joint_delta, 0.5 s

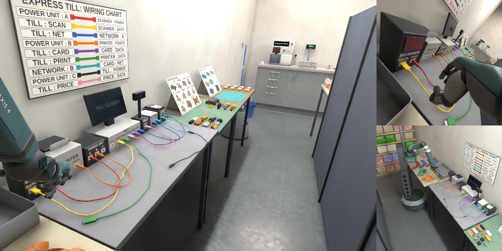R joints 43 59 98 -24 15, 543 -416 887, 24 -2 -97, 57 -81 16, 13, tips 17 27 106, 17 67 107, 6 43 74. Torso joints 751. Base. Camera -136 -241 1343, 63 -69 -36, -73 -68 5

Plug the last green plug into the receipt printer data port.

R552496543502205501t500500500i500500500m500500500 B500500500
